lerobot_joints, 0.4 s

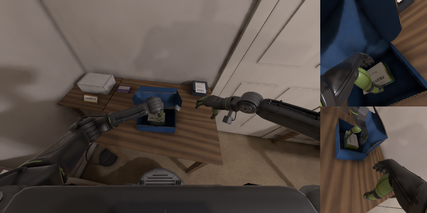R joints 64 75 -81 119 69 -37 2, 441 -252 919, 14 -1 -99, 70 71 9, 83, tips 15 -2 124, 21 96 125, 4 96 125, -13 96 121, -28 97 106. L joints 50 17 -73 97 23 -85 66, 477 1 836, -8 2 -100, -99 8 9, 80, tips 15 1 125, 21 -94 125, 4 -94 126, -12 -95 122, -27 -95 107. Torso joints 449. Base. Head 0 52. Camera 98 -2 1411, 61 0 -79, 0 -100 0
{"right_j1.pos": 64.3, "right_j2.pos": 75.0, "right_j3.pos": -81.2, "right_j4.pos": 118.9, "right_j5.pos": 68.8, "right_j6.pos": -37.2, "right_j7.pos": 1.8, "right_grip.pos": 87, "right_thumb_x.pos": 15.3, "right_thumb_y.pos": -2.2, "right_thumb_z.pos": 124.3, "right_index_x.pos": 21.5, "right_index_y.pos": 96.2, "right_index_z.pos": 125.5, "right_middle_x.pos": 4.0, "right_middle_y.pos": 95.7, "right_middle_z.pos": 125.5, "right_ring_x.pos": -12.5, "right_ring_y.pos": 96.3, "right_ring_z.pos": 121.4, "right_little_x.pos": -27.7, "right_little_y.pos": 97.3, "right_little_z.pos": 105.9, "left_j1.pos": 50.3, "left_j2.pos": 17.0, "left_j3.pos": -72.5, "left_j4.pos": 97.1, "left_j5.pos": 23.1, "left_j6.pos": -84.8, "left_j7.pos": 66.3, "left_grip.pos": 84, "left_thumb_x.pos": 15.3, "left_thumb_y.pos": 0.9, "left_thumb_z.pos": 124.6, "left_index_x.pos": 20.9, "left_index_y.pos": -94.5, "left_index_z.pos": 125.4, "left_middle_x.pos": 3.9, "left_middle_y.pos": -94.3, "left_middle_z.pos": 125.6, "left_ring_x.pos": -12.4, "left_ring_y.pos": -94.6, "left_ring_z.pos": 122.2, "left_little_x.pos": -27.3, "left_little_y.pos": -94.7, "left_little_z.pos": 106.6, "t1.pos": 449.1, "forward.pos": 0.0, "left.pos": 0.0, "turn_left.pos": 0.0, "pan.pos": -0.1, "tilt.pos": 52.1}

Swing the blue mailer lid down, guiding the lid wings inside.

{"right_j1.pos": 64.0, "right_j2.pos": 74.8, "right_j3.pos": -80.6, "right_j4.pos": 118.1, "right_j5.pos": 71.3, "right_j6.pos": -35.4, "right_j7.pos": 2.7, "right_grip.pos": 69, "right_thumb_x.pos": 15.3, "right_thumb_y.pos": 10.8, "right_thumb_z.pos": 124.3, "right_index_x.pos": 21.5, "right_index_y.pos": 84.2, "right_index_z.pos": 125.5, "right_middle_x.pos": 4.0, "right_middle_y.pos": 83.7, "right_middle_z.pos": 125.5, "right_ring_x.pos": -12.5, "right_ring_y.pos": 84.3, "right_ring_z.pos": 121.4, "right_little_x.pos": -27.8, "right_little_y.pos": 91.3, "right_little_z.pos": 108.9, "left_j1.pos": 50.0, "left_j2.pos": 19.2, "left_j3.pos": -72.4, "left_j4.pos": 102.6, "left_j5.pos": 21.1, "left_j6.pos": -86.7, "left_j7.pos": 67.9, "left_grip.pos": 84, "left_thumb_x.pos": 15.3, "left_thumb_y.pos": 1.0, "left_thumb_z.pos": 124.6, "left_index_x.pos": 20.8, "left_index_y.pos": -95.3, "left_index_z.pos": 125.3, "left_middle_x.pos": 3.9, "left_middle_y.pos": -95.3, "left_middle_z.pos": 125.5, "left_ring_x.pos": -12.4, "left_ring_y.pos": -95.5, "left_ring_z.pos": 122.1, "left_little_x.pos": -27.3, "left_little_y.pos": -95.8, "left_little_z.pos": 106.2, "t1.pos": 449.1, "forward.pos": 0.1, "left.pos": 0.0, "turn_left.pos": 0.0, "pan.pos": -0.1, "tilt.pos": 52.1}
